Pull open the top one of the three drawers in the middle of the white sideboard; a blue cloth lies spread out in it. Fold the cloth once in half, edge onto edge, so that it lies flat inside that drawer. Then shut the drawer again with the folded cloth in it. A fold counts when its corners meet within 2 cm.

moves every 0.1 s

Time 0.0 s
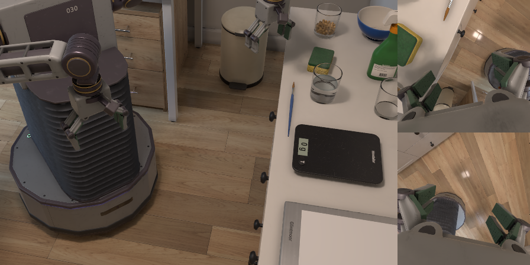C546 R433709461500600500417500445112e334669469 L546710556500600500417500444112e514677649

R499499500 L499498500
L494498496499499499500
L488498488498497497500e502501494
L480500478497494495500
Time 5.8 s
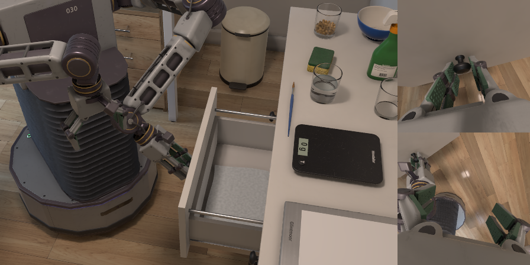C546 R433709461499600500417500445112e334669469 L483769484570570486482499402033e497683564

L458498509
L465498507
L472498506
L482498504
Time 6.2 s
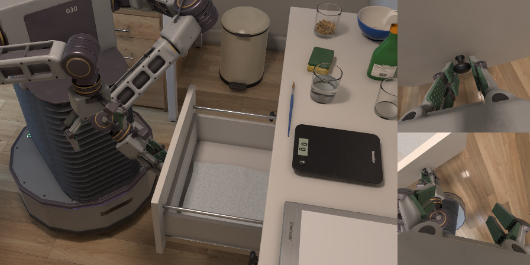C546 R433709461500600500417500445112e334669469 L467769487570570487482499402033e491683558

L489498502
hold
L498498500
hold
hold
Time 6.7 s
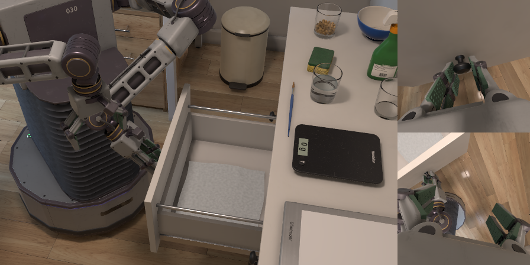C546 R433709461500600500417500445112e334669469 L464769488570570487482500402033e490684557

L500498499500501501515
hold
L500498500
hold
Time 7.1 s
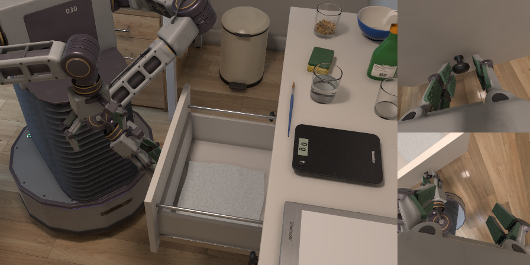C546 R432709461500600500417500445112e334669469 L464769488569571486481499402048e491684558

L499492501501500501522
L497479502501500502500
L496463502501500505540e505482510
L496452502502500509540
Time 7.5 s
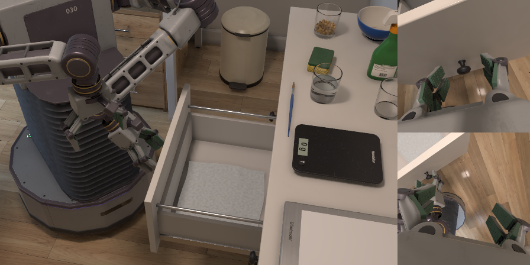C546 R433709461500600500417500445112e334669469 L463758488565575487481500402087e492680560

L499445501503500512533
L502444501503500514500
L507444500503499516500e515486524
L512447499504499517500e514489523
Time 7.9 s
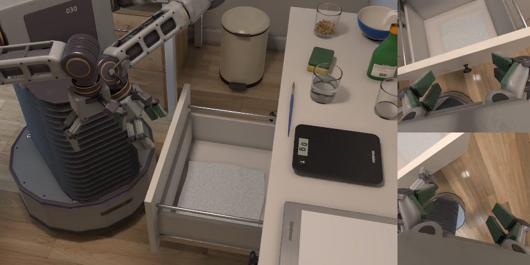C546 R433709461500600500417500445112e334669469 L464734488547588491481500402112e498672571

L523455498504500517500
L537469498504500516500
L548483497503500514500
L553495497502500512500
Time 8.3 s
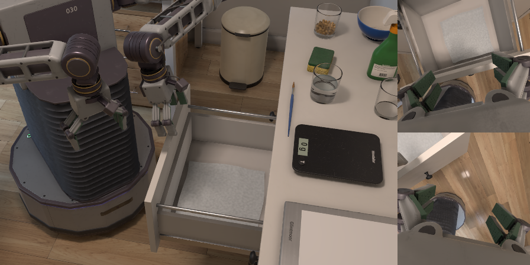C546 R433709461500600500417500445112e334669469 L481723487526597495481500402112e506673581

L555504497502500511500e514514515
L554509498503500511500e510514510
L552514498502499510500e508516505
L548519498502499510500e506519501
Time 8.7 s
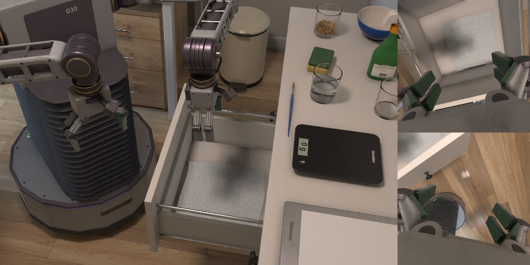C546 R433709461500600500417500445112e334669469 L504728486509600498481500402112e511680587

L540519498502500509500e503516498
L529516499501500506500
L516509500500500503500
L506503500
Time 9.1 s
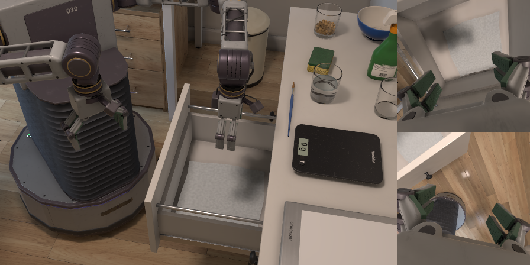C546 R433709461499600500417500445112e334669469 L515735486500600500481500402112e512685587

hold
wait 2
L499498501
hold
L498497501
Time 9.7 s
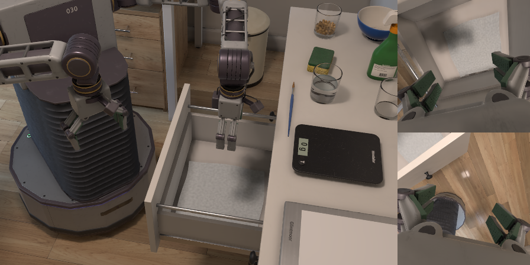C546 R433709461499600500417500445112e334669469 L515735486500600499481500402112e512685587

L498496501
hold
L499498501
hold
L499499501500500500460
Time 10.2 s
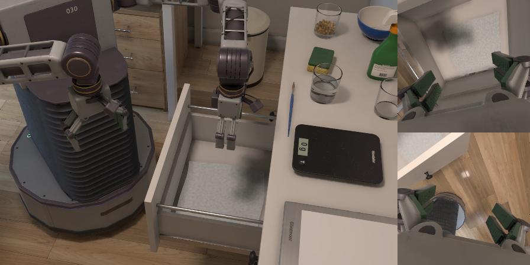C546 R433709461499600500417500445112e334669469 L515734486500600499481500402112e512685587

L499505503500500500460
L500514505500500500460
L501525508500499500460
L501533511500499500460
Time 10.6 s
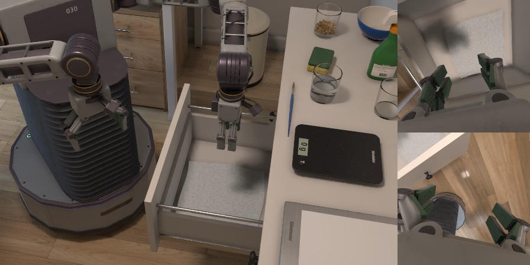C546 R433709461500600500417500445112e334669469 L515740488500600500482500402060e514688589

L500538512500500500470e506515509
L501540513e505513507
L501540512
L501540511501499500500
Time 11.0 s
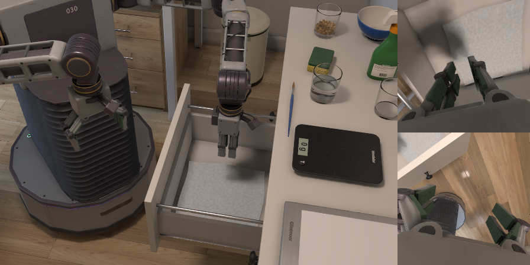C546 R433709461500600500417500445112e334669469 L516758493500600500482500402030e516694594

L501539510
L501538510
L500531508
L499521505e500508500
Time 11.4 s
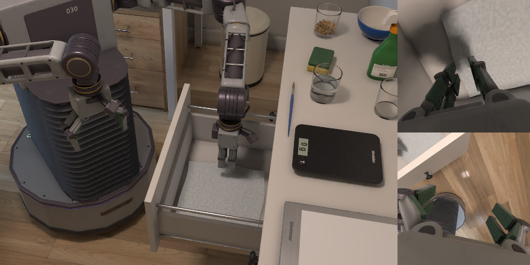C546 R433709461499600500417500445112e334669469 L516775496500600501482501402030e518700596

L500510503e499502498
hold
hold
hold
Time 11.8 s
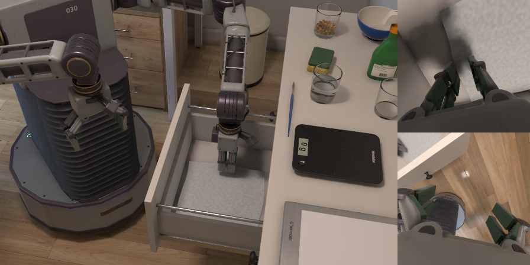C546 R433709461499600500417500445112e334668469 L516778497500600500482500402030e518701596

L499505500
L499511499499499500500
L500514500
L500511500
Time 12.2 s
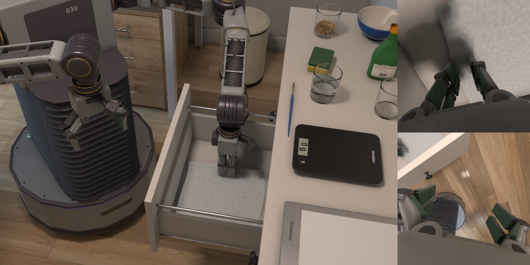C546 R433709461499600500417500445112e334668469 L516782497500600500483500401030e518703596

L499506500
hold
hold
L498502499500500500492
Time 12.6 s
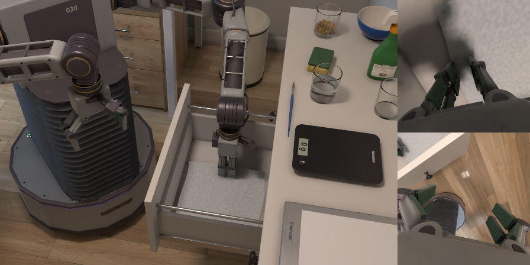C546 R433709461500600500417500445112e334668469 L516783496500600500483500401030e517703596

L498501497500500500490
L498501496500500500490
L498501497500500500490
L498502497500500500491
